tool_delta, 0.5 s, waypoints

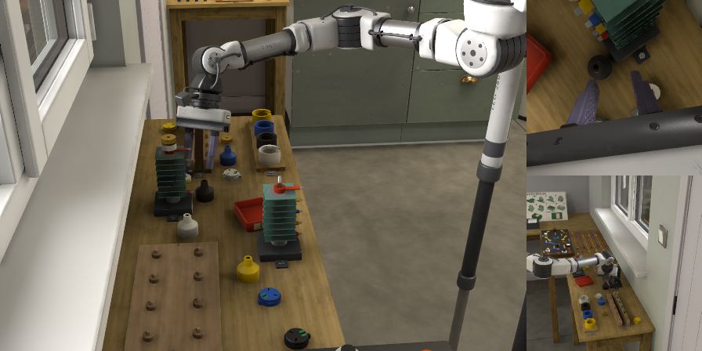R -144 666 1282, -12 90 -42, -96 1 29, 42. Base. Camera 737, 0 48 88, 100 0 0

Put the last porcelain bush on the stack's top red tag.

R463550515506500487500
